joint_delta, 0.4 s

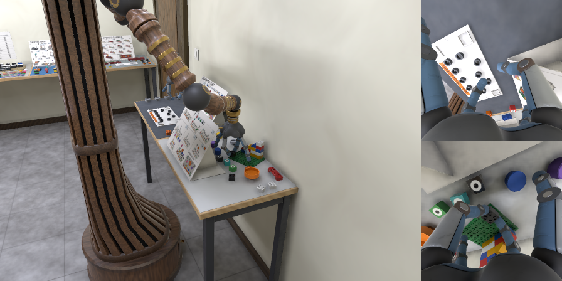R joints 58 43 -111 86 41 -74 21, 563 -210 39, 0 0 -100, 91 41 0, 24, tips 0 -22 178, 116 0 177, 1 22 178, -116 0 177. L joints 81 75 -131 94 68 -52 -131, 484 552 119, 0 0 -100, 92 38 0, 40, tips 0 30 179, 146 0 157, 0 -30 178, -146 0 157. Torso joints 613. Base. Camera -114 -1546 864, 34 82 -45, 92 -38 0

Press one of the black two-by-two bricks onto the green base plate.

R497497500491498506497485t500530479i500500500m500457467r499500500 L500500500500500500500501t500500500i499500500m500500500r500500501 B500500500
